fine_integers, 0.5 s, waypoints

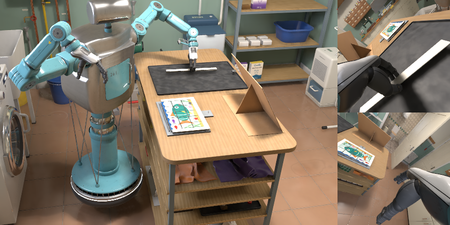R 360 -400 363, 0 0 -100, 92 38 0, 96, tips 15 -12 123, 21 106 124, 4 106 125. L 294 543 40, 0 0 -100, -67 74 0, 20, tips 15 -29 124, 24 -63 126, 6 -64 125. Base. Camera 1395 -1398 1050, -47 72 -52, 83 56 2
36013,-39978,36291,17427,26132,-35,9600,1515,-1207,12307,2116,10570,12422,410,10638,12531,29394,54334,4010,-11316,29288,-19,1987,1546,-2862,12413,2442,-6318,12556,646,-6380,12487,0,0,0

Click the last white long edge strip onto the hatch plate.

36021,-39993,36279,17427,26135,-32,9600,1500,-1198,12309,2123,10560,12426,403,10630,12534,34033,35806,5824,-4500,31092,35,503,1633,-3775,12216,2362,-5818,12428,625,-6000,12360,1,-1,0
